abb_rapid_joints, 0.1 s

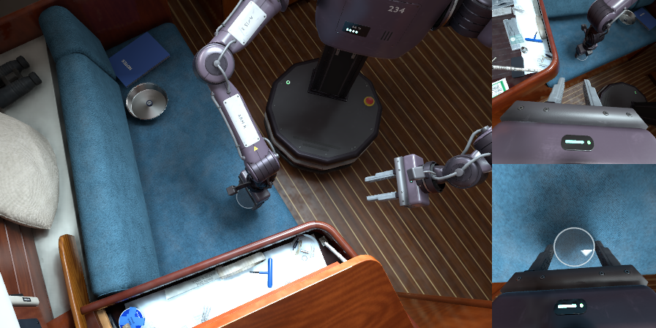R joints 78 29 -114 75 -59 -16 3, 541 -209 547, 16 -15 -97, -70 -71 0, 81. L joints 101 58 -91 108 -54 22 -104, 518 95 888, 17 -65 -74, -97 -26 0, 36. Torso joints 539. Camera 795 -142 1760, -28 -8 -96, -26 97 -1
T_ROB_R: MoveAbsJ [78.4,28.7,-114.2,75.4,-58.9,-15.8,2.8], vmax, fine, tool0;
T_ROB_R: g_MoveTo 81.0;
T_ROB_L: MoveAbsJ [100.6,57.9,-91.3,108.0,-54.4,22.4,-103.9], vmax, fine, tool0;
T_ROB_L: g_MoveTo 36.1;
Set_torso [538.8];

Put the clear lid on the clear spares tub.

T_ROB_R: MoveAbsJ [80.1,29.8,-113.3,77.7,-61.1,-15.6,3.7], vmax, fine, tool0;
T_ROB_R: g_MoveTo 74.4;
